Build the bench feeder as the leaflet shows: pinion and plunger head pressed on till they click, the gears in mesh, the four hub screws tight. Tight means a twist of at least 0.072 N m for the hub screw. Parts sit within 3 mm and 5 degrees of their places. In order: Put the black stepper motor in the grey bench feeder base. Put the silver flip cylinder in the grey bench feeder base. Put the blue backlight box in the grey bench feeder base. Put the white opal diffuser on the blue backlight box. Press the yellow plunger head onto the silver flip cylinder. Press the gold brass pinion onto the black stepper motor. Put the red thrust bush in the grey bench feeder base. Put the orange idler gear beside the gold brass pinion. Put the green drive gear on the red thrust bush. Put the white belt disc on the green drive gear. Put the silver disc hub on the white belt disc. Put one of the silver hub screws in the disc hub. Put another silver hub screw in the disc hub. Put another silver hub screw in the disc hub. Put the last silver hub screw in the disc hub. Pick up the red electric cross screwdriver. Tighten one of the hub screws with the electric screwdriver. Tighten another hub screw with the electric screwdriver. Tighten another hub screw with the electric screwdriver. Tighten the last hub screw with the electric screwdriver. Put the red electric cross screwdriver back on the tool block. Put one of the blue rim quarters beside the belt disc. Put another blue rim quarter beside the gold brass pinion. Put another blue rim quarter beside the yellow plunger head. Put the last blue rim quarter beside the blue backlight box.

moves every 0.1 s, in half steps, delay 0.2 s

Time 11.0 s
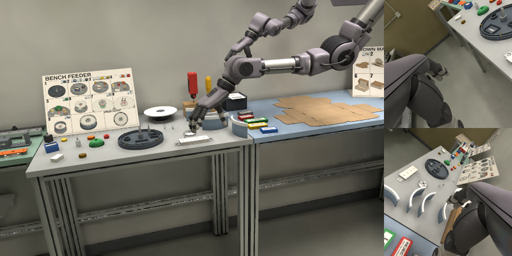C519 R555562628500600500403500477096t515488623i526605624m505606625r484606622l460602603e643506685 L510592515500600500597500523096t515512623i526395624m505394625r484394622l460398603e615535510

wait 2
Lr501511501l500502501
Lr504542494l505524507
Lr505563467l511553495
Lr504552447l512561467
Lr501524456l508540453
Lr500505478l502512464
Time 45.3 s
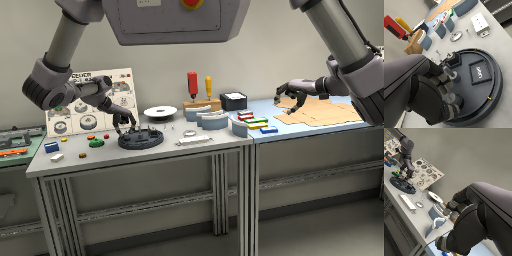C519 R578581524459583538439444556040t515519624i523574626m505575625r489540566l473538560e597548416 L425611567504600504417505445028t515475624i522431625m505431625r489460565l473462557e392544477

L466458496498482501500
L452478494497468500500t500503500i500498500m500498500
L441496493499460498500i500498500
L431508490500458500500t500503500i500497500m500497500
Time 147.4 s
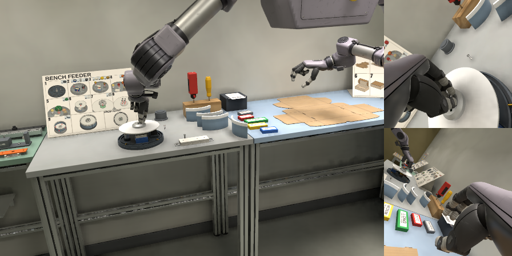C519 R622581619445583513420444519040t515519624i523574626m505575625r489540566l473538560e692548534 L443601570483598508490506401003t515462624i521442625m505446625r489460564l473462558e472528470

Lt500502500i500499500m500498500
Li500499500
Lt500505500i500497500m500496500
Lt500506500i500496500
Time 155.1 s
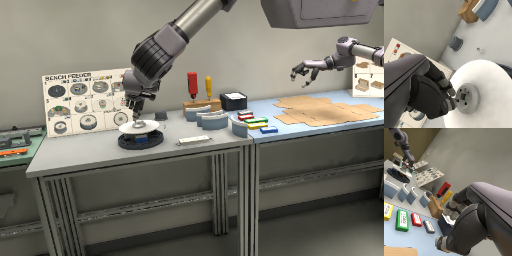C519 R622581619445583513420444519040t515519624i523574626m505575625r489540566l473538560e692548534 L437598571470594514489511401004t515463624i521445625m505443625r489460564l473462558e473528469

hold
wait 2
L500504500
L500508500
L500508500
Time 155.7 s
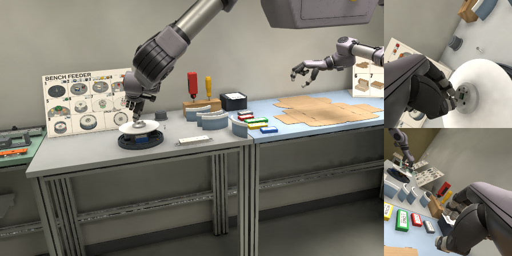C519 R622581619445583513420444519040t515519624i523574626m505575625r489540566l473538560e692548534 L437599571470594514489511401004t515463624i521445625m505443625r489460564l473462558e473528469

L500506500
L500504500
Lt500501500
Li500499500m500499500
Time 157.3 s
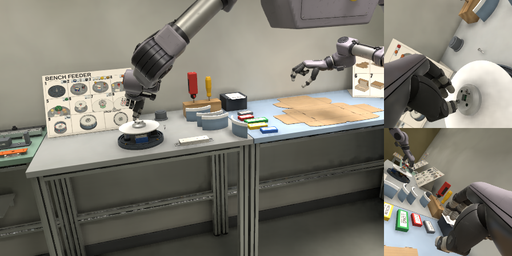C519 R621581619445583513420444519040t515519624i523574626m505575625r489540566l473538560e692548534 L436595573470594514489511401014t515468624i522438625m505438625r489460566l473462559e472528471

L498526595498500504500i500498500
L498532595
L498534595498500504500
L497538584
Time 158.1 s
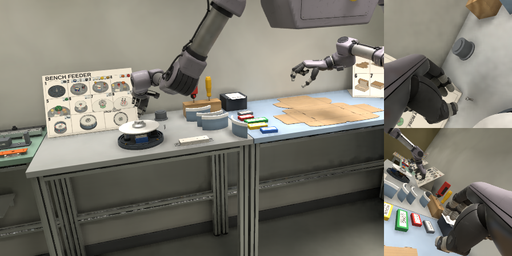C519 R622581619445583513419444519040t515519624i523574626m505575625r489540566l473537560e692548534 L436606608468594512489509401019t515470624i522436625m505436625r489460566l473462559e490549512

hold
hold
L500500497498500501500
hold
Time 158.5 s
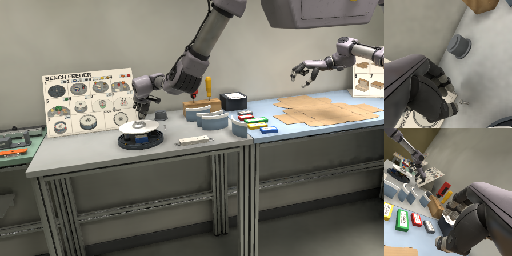C519 R622581619445583513420444519040t515519624i523574626m505575625r489540566l473538560e692548534 L436611610467594512489509401020t514471625i522436625m505436625r489460566l473462559e492549516

L500500500
hold
hold
L499516498
L499530498
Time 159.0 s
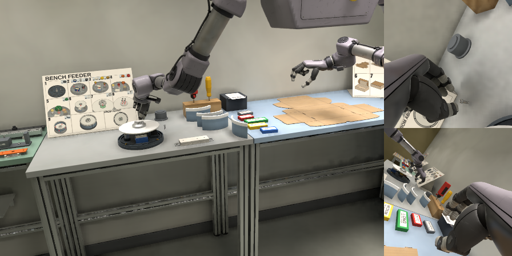C519 R622581619445583513420444519040t515519624i523574626m505575625r489540566l473538560e692548534 L436611610467594512489508401020t514471625i522436625m505436625r489460566l473462559e493549516

L500534500
L500530500
L500516500
hold
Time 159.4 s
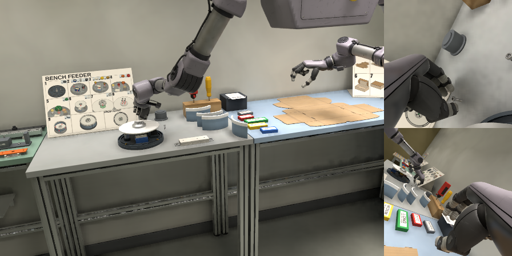C519 R622581619445583513420444519040t515519624i523574626m505575625r489540566l473538560e692548534 L435618610467594512489508401020t514471625i522436625m505436625r489460566l473462559e494549520

L500500500
Lt501496500i500503500m500503500
Lt501494500i500505500m500504500
Lm500504500
Lt500495500i500505500m500504500
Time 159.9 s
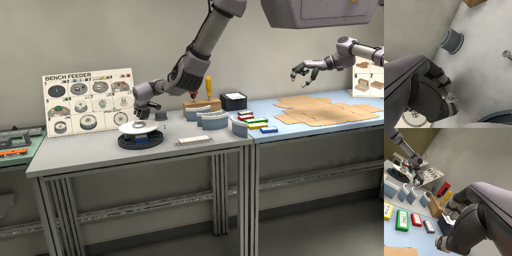C519 R622581619445583513420444519040t515519624i523574626m505575625r489540566l473538560e692548534 L435618610467594512489508401017t515469625i522437625m505437625r489460566l473462559e494549520

Lt500495500i500505500m500504500
Lt500495500i500505500m500504500
Lt500495500i500505500m500504500
Lt500499500m500499500
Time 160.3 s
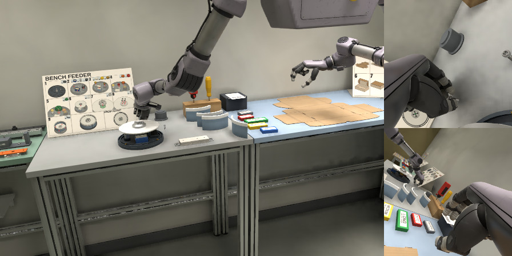C519 R622581619445583513420444519040t515519624i523574626m505575625r489540566l473538560e692548534 L435618610467594512489508401007t515464625i521442625m505441625r489460566l473462559e494549520

Lt500498499i500500499m500500499
Lr500500499l500500499
Li500499500m500501500
hold
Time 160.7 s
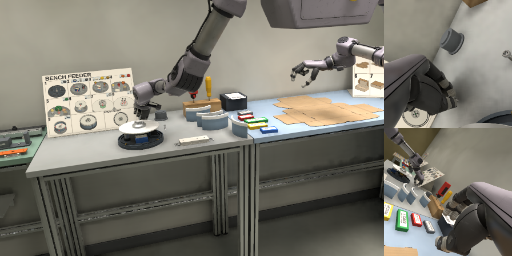C519 R622581619445583513420444519040t515519624i523574626m505575625r489540566l473538560e692548534 L435618610467594512489508401003t515462625i521445625m505442625r489460566l473462559e494549520

Li500501500r500500499
hold
hold
L500472500
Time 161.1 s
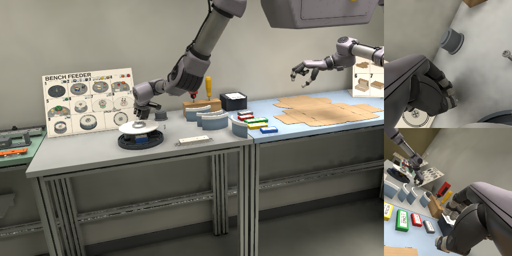C519 R622581619445583513420444519040t515519624i523574626m505575625r489540566l473538560e692548534 L435618610467594512489508401003t515461625i521444625m505442625r489460565l473462558e494549520

L500442500
L499424493
L501420484
L503428455499506496500
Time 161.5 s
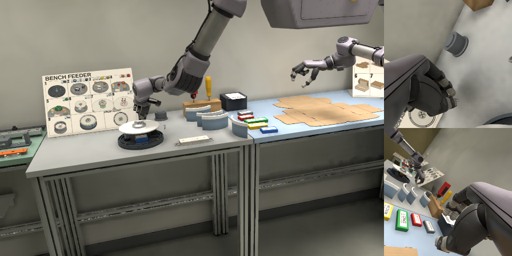C519 R622581619445583513420444519040t515519624i523574626m505575625r489540566l473538560e692548534 L436612610467594512489508401003t515462625i521445625m505442625r489460564l473462558e493549517

L507444424499512493500
L511464400498516491500
L515482395497516490500
L513488396499516488500
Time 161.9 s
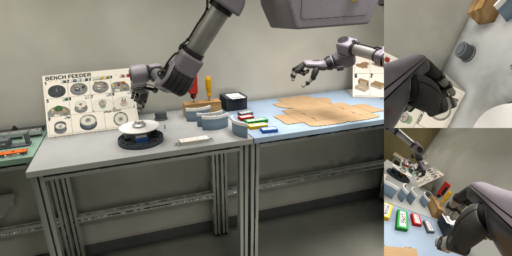C519 R621581619445583512420444519040t515519624i523574626m505575625r489540566l473538560e692548534 L437596598469594513484508402003t515462625i521444625m505442625r489460564l473462558e481543493

L510492406500514490500
L508506438499508493500
L506522465498504494500
L503520485
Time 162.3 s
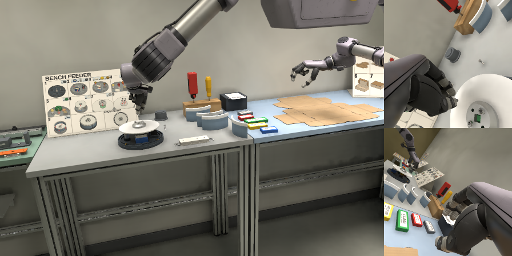C519 R621581619445583512420444519040t515519624i523574626m505575625r489540566l473538560e692548534 L439594577477596515474508404003t515462625i521445625m505442625r489460564l473462558e468524473

hold
hold
hold
L500502500505500504500
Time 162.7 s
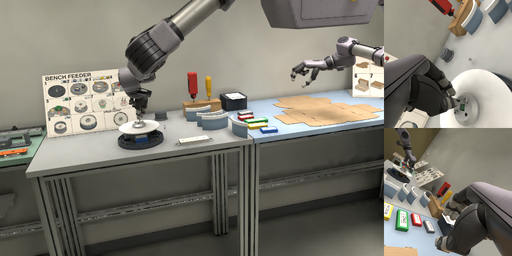C519 R622581619445583513420444519040t515519624i523574626m505575625r489540566l473538560e692548534 L440597574479597514473508404003t515462625i521445625m505442625r489460564l473462558e468524473

L502504499511500507500
L503506498
L502506499
L498506501
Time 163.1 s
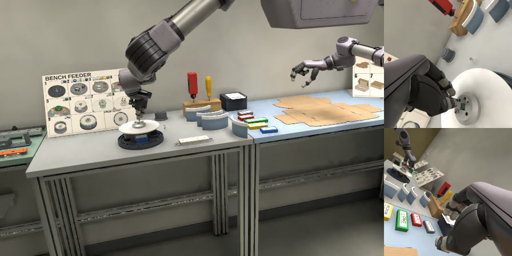C519 R622581619445583513420444519040t515519624i523574626m505575625r489540566l473538560e692548534 L440597574476596518473511404003t515462625i521445625m505442625r489460564l473462558e469524471

L500506500
L500504500
L500502500
hold
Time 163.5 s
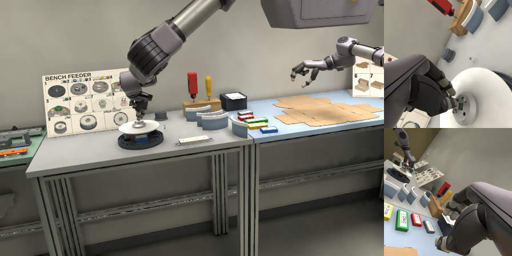C519 R622581619445583513419444519040t515519624i523574626m505575625r489540566l473538560e692548534 L440598574476595519472512405003t515462625i521445625m505442625r489460564l473462558e470525471

hold
L500504500
L500508500
L500510500
L500510500t500499500
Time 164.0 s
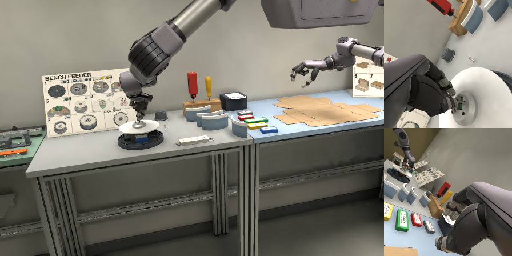C519 R622581619445583513420444519040t515519624i523574626m505575625r489540566l473538560e692548534 L440599574476595519473512405003t515462625i521445625m505442625r489460564l473462558e471526472

hold
Lt500501500i500499500m500499500
hold
Lt500501500i500498500m500498500
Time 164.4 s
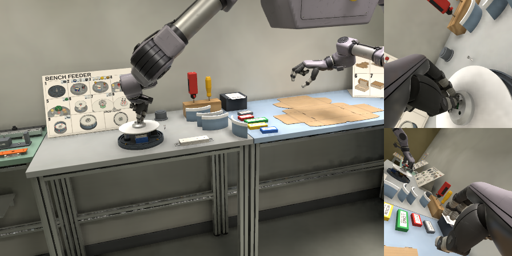C519 R622581619445583513420444519040t515519624i523574626m505575625r489540566l473538560e692548534 L440601574476595519473512405003t515462625i521445625m505442625r489460564l473462558e472528472

Lt500501500
Lt500504500i500496500m500497500
Lt500505500i500496500m500497500r500500501l500500501
Lm500498500
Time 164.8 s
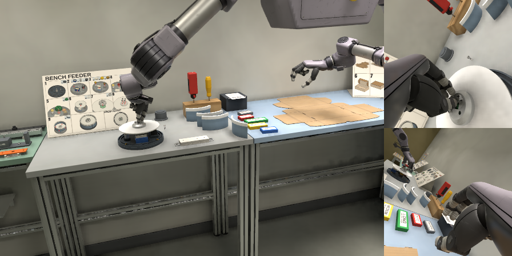C519 R622581619445583513420444519040t515519624i523574626m505575625r489540566l473538560e692548534 L440601574476595519473512405006t515463625i521443625m505441625r489460564l473462558e472528472

Li500498500
L500498500r500500501
L501478502
L505462506t500501500i500499500m500499500
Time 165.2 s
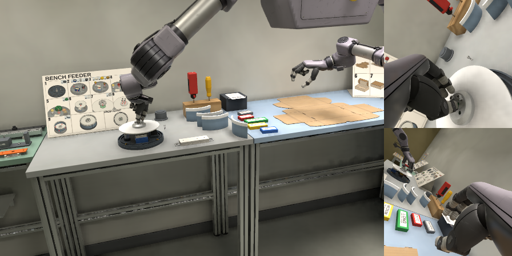C519 R622581619445583513420444519040t515519624i523574626m505575625r489540566l473538560e692548534 L440601574476595519473512405014t515468625i522439625m505438625r489460565l473462559e472528472

L522472528500502503500
L543492553t500501500i500499500
L557514567500500503500t500502500i500498500m500498500
L559526573499498506500t500501500i500499500m500499500
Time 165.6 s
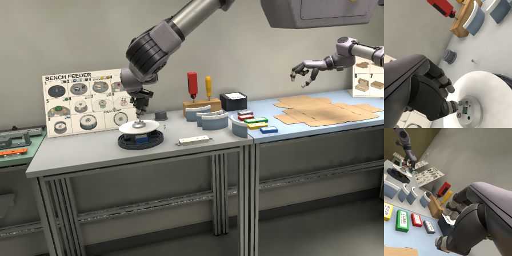C519 R621581619445583513420444519040t515519624i523574626m505575625r489540566l473538560e692548534 L443595578475595519472511405016t515468625i522438625m505437625r489460566l473462559e473530474

L558530574499498506500t500502500i500498500m500499500
L558532571499500506500
L551536562499500506500
L540540548498500504500
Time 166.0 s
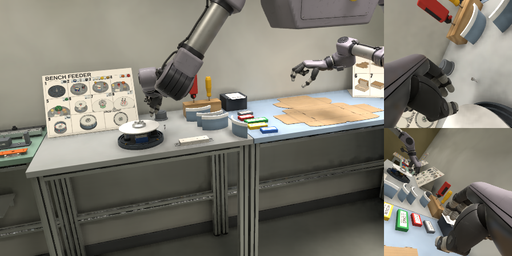C519 R622581619445583513419444519040t515519624i523574626m505575625r489540566l473538560e692548534 L456601594472594518472510404019t515470625i522436625m505436625r489460566l473462559e493551489

L524540527
L510534513
L501520502
hold
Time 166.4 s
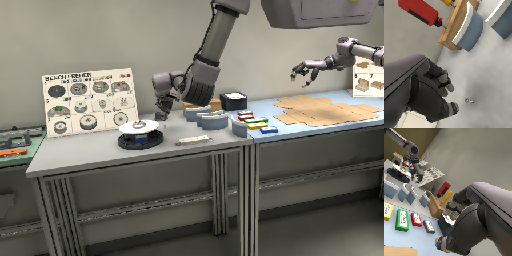C519 R622581619445583513419444519040t515519624i523574626m505575625r489540566l473538560e692548534 L464609602470594517472508404020t515471625i522435625m505436625r489460566l473462559e503556499

hold
hold
L500518500
L500532500
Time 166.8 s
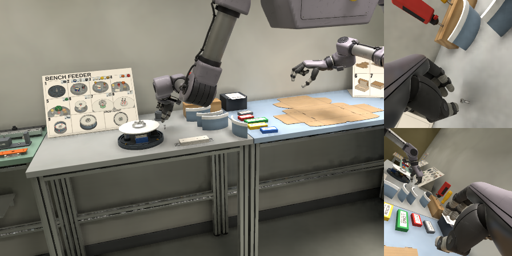C519 R622581619445583513420444519040t515519624i523574626m505575625r489540566l473538560e692548534 L464611602470594517472508404020t515471625i522435625m505436625r489460566l473462559e503556499

L502536499
L500530500
L500518500
hold
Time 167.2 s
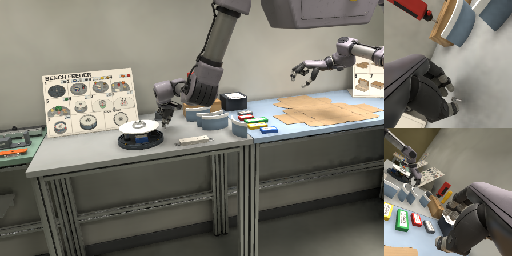C519 R622581619445583513419444519040t515519624i523574626m505575625r489540566l473538560e692548534 L464618602470594517472508404020t515471625i522435625m505436625r489460566l473462559e505557501

hold
Lt500497500i500501500m500502500
Lt500493500i500505500m500505500
Lm500505500
Lt500494500i500505500m500505500
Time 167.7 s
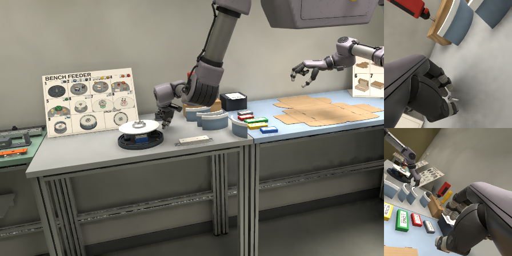C519 R622581619445583513420444519040t515519624i523574626m505575625r489540566l473538560e692548534 L464619602470594517472508404018t515470625i522436625m505437625r489460566l473462559e505557501

Lt500494500i500505500m500505500
Lt500495500i500505500m500505500
Lt500494500i500505500m500506500
Lt500496499i500501500m500501499
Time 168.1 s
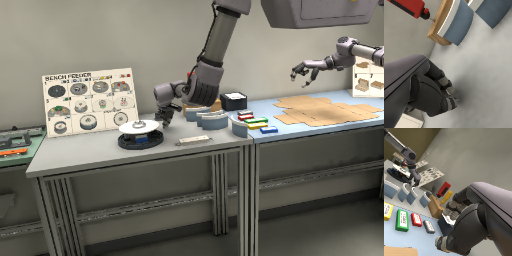C519 R622581619445583513420444519040t515519624i523574626m505575625r489540566l473538560e692548534 L464619602470594517472508404004t515462625i521442625m505443626r489460566l473462559e505557501

Lr500500499l500500499
Li500500499
hold
hold
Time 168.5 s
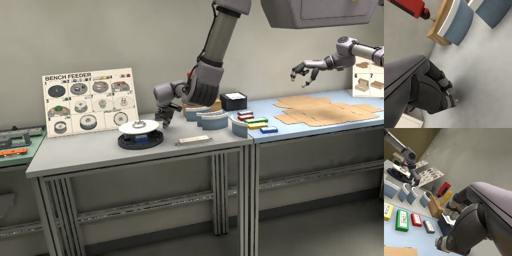C519 R622581619445583513420444519040t515519624i523574626m505575625r489540566l473537560e692548534 L464619602470594517472508404002t515460625i521443626m505444625r489460565l473462559e505557501

hold
L500472500
L499442498
L494424492
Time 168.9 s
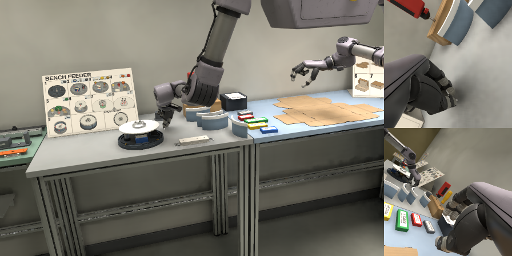C519 R622581619445583513420444519040t515519624i523574626m505575625r489540566l473538560e692548534 L464618602470594517472508404002t515460625i521442625m505444625r489460565l473462558e505557501

L488422484500502500500
L480432475499512498500
L473446465496522495500
L464460454495530491500
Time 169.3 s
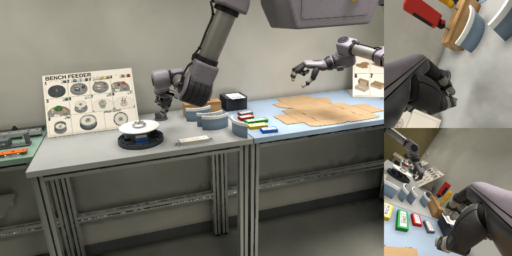C519 R622581619445583513420444519040t515519624i523574626m505575625r489540566l473537560e692548534 L462602600470594518470508405002t515460625i521442625m505444625r489460565l473462558e500555495

L457470445494534489500
L452478438491536489500
L451480437493536488500
L451480437494536489500
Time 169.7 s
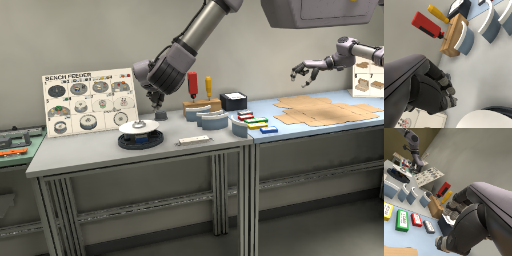C519 R622581619445583512420444519040t515519624i523574626m505575625r489540566l473538560e692548534 L453593588481596519447506416002t515460625i521442625m505444625r489460565l473462558e474535484

L450480435494536489500
L451480437494536489500
L452482441494534489500
L463504455497526492500
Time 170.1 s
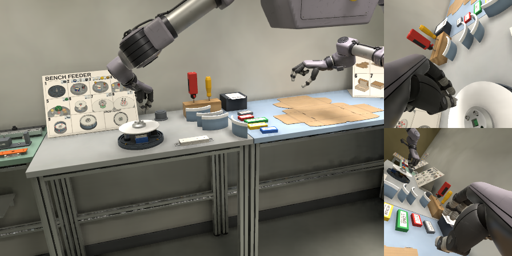C519 R622581619445583513420444519040t515519624i523574626m505575625r489540566l473538560e692548534 L445590575491598519429507430002t515460625i521442625m505444625r489460565l473462558e463520482

L475528468496518495500
L491544485
L498542497499502498500
L500528500
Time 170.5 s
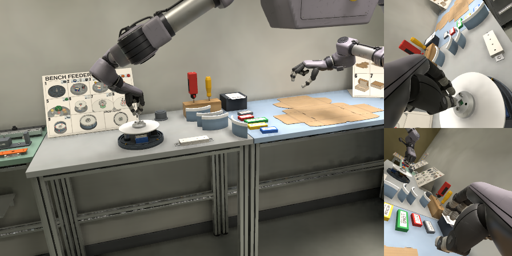C519 R622581619445583513420444519040t515519624i523574626m505575625r489540566l473538560e692548534 L438592567499599517418509443002t515460625i521442625m505444625r489460565l473462558e461518486

hold
hold
hold
L499502498501500502500
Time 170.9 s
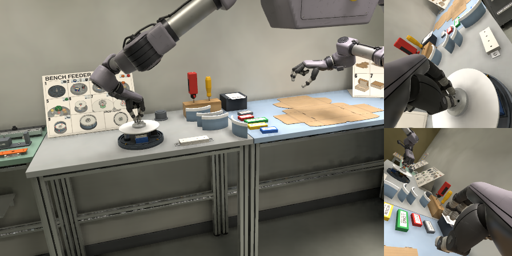C519 R622581619445583513420444519040t515519624i523574626m505575625r489540566l473538560e692548534 L438597567500599517418509444002t515460625i521442625m505444625r489460565l473462558e464523489

L498504497503500500500
L498504497
L500506500
L503508500
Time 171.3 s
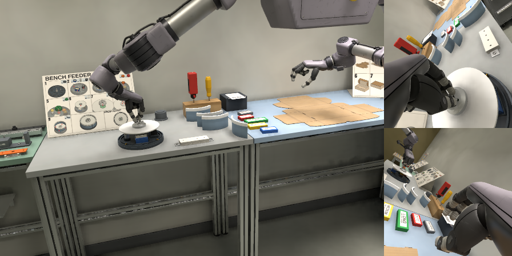C519 R622581619445583513420444519040t515519624i523574626m505575625r489540566l473538560e692548534 L438597566499598518418510444002t515460625i521442625m505444625r489460565l473462558e464523489

L502508499
hold
hold
hold
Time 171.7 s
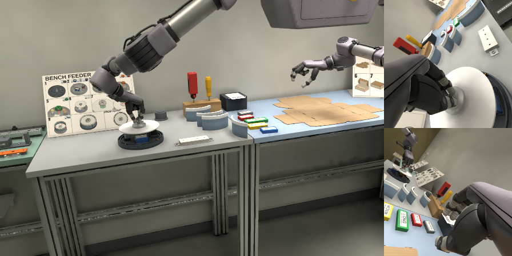C519 R622581619445583513420444519040t515519624i523574626m505575625r489540566l473538560e692548534 L438599566499598518418510444002t515460625i521442625m505444625r489460565l473462558e464524489

L500500503
L500502503
L501504502
L500506500
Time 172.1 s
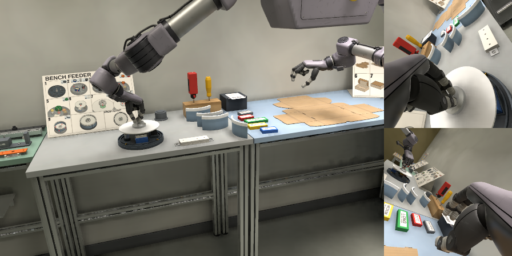C519 R622581619445583513420444519040t515519624i523574626m505575625r489540566l473538560e692548534 L438599567499598518418510444002t515460625i521442625m505444625r489460565l473462558e465525490

L500510500
L500510500t501498499
L500506500t500499500i500501500m500501500
L500502500t500501500i500499500m500499500
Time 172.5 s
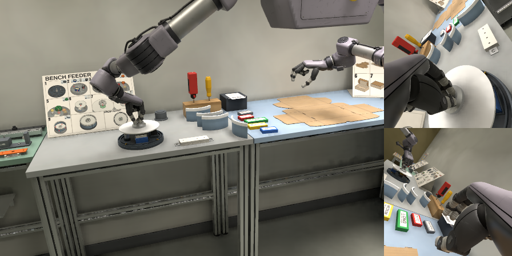C519 R622581619445583513420444519040t515519624i523574626m505575625r489540566l473538560e692548534 L438600567500598518418510444002t515460625i521442625m505444625r489460565l473462558e465526490

hold
Lt500501500i500498500m500498500
Lt500501500i500498500
Lt500503500i500496500m500497500
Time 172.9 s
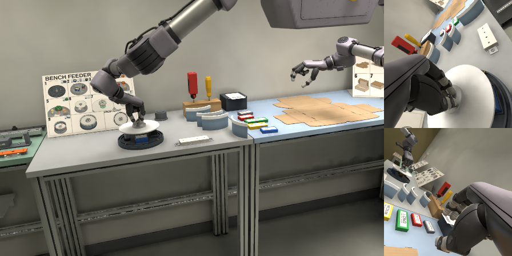C519 R622581619445583513420444519040t515519624i523574626m505575625r489540566l473538560e692548534 L438601567499598518418510444004t515462625i521442625m505443625r489460565l473462558e466526491

Lt500507500i501493500m500495500
Lt500506500i501495500m500497500r500500501l500500501
Li500498500
L500496500t500501499i500501500
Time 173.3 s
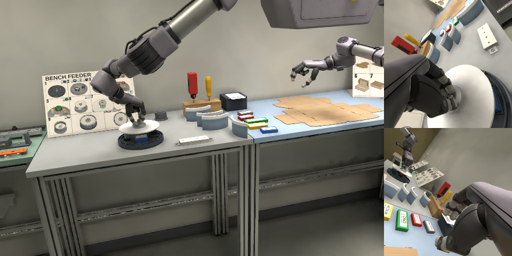C519 R622581619445583513420444519040t515519624i523574626m505575625r489540566l473537560e692548534 L438601567499598518418510444015t515467625i522436625m505438625r489460565l473462559e466526491

L500476500i500503500
L501452502
L511438504502500499500
L526436510502500496500t500502500i500498500m500498500
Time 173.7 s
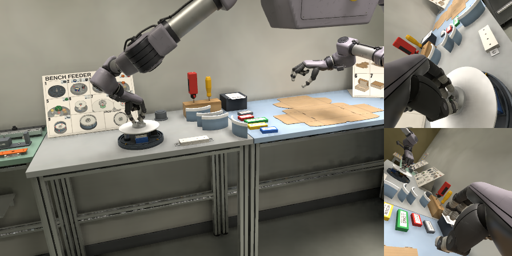C519 R622581619445583513420444519040t515519624i523574626m505575625r489540566l473538560e692548534 L438597567499598518418510444015t515468624i522437625m505438625r489460566l473462559e465525490

L549452518504500489500t500503500m500497500
L568472526506500485500t500502500m500498500
L580486529507498482500t500504500i500496500m500496500
L585494531507498482500t500502500i500498500m500498500
